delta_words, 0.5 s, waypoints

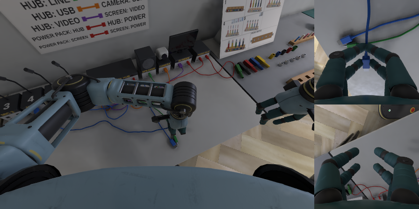R 370 381 171, 0 100 1, -100 0 0, 27, tips 18 -21 131, 19 22 131, -19 22 131, -19 -22 131. L 71 502 181, 0 100 0, -20 0 98, 0, tips 18 3 130, 19 -8 130, -19 -13 130, -19 12 130. Base. Head 0 60. Camera 571, 0 87 50, 100 0 0

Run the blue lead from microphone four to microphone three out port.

R right 0 tipaway 0t500499500i500500500r500498500 L left 126 up 30 away 7 ccw 20t500469476i500543461m500543464r500457463 B500500500 E500499
